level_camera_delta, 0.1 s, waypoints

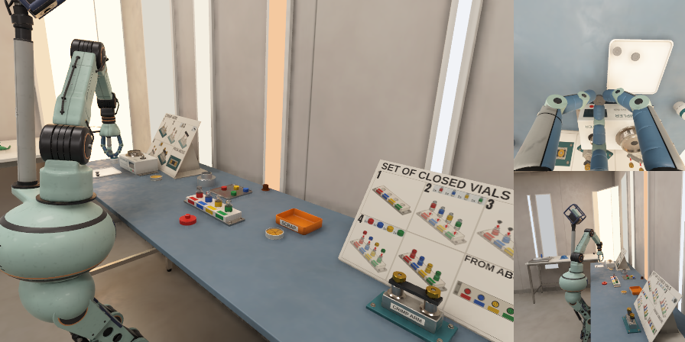R -680 381 1556, -1 100 0, -23 0 97, 14, tips 0 -15 146, 12 7 146, -13 7 146. Base. Camera 491, 0 28 96, 100 -2 0

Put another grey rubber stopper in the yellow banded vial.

R561493455501500500487t500508496i489494494m511494494 B500501500
